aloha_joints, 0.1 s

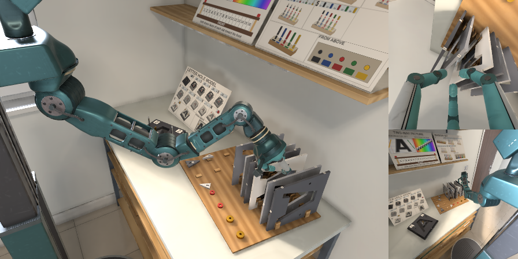R joints 29 50 79 -24 -84 -110, 647 -327 1111, 54 -3 -84, 6 100 1, 30, tips 0 -23 152, 20 11 153, -20 12 152. Torso joints 724. Base. Camera 55 -792 1713, 42 72 -55, 87 -50 1
[0.509, 0.881, 1.370, -0.412, -1.471, -1.929, 0.20, 0.000, -0.023, 0.152, 0.020, 0.011, 0.153, -0.020, 0.012, 0.152, 0.724, 0.000, 0.000, 0.000]

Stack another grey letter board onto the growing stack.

[0.564, 0.864, 1.364, -0.393, -1.407, -1.911, 0.20, 0.000, -0.023, 0.153, 0.020, 0.012, 0.153, -0.020, 0.012, 0.153, 0.724, 0.000, 0.000, 0.000]
